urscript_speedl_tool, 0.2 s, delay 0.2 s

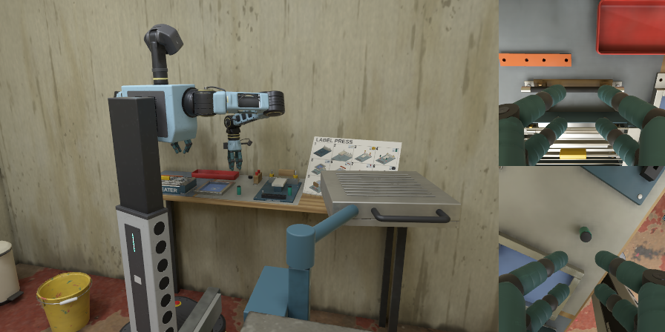R -78 424 1669, 2 100 -5, 24 -5 -97, 24, tips 19 -20 131, 19 20 131, -19 20 131, -19 -21 131. L -390 396 1952, 1 100 0, 96 -1 -28, 29, tips 19 22 131, 19 -23 131, -19 -23 131, -19 22 131. Base. Camera 1426, 0 25 97, 100 2 0

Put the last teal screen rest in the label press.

speedl(in_tool([0.000, 0.002, 0.000, 0.00, 0.00, 0.00]), a=5) # right
rq_move(199) # right
set_thumb([0.000, 0.000, 0.000]) # right
set_index([0.000, 0.000, 0.000]) # right
set_middle([0.000, 0.000, 0.000]) # right
set_ring([0.000, 0.000, 0.000]) # right
speedl(in_tool([-0.002, 0.001, -0.001, 0.00, 0.00, 0.00]), a=5) # left
rq_move(188) # left
set_thumb([0.000, 0.000, 0.000]) # left
set_index([0.000, 0.000, 0.000]) # left
set_middle([0.000, 0.000, 0.000]) # left
set_ring([0.000, 0.000, 0.000]) # left
set_base([0.001, -0.002, 0.00])
